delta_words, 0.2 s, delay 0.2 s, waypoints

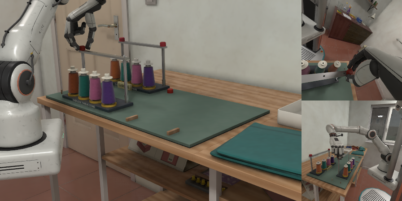R -296 243 1702, 0 100 -1, -99 -1 -14, 22, tips 22 45 177, 34 88 179, 9 88 178, -14 58 94, -31 55 85. Base. Camera 466, -1 28 96, 100 3 0

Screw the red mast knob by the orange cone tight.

R right 0 cw 7 close 16t500504499i500498499m500500499r500500499l501500499 B500500500
